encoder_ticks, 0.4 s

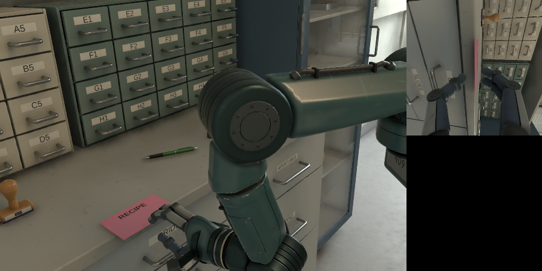R joints -22 11 81 119 50 -95 14, 553 -54 5, 76 -63 -14, 12 -7 99, 26, tips 0 -21 122, 10 19 123, -10 20 123. Torso joints 741. Camera 474 516 412, 0 -92 -38, -100 3 -6
1802,2171,2971,3400,2618,969,2206,26,0,-21,122,10,19,123,-10,20,123,741

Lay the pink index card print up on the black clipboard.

1798,2179,3073,3220,2687,922,2171,26,0,-21,122,10,20,123,-10,20,123,741
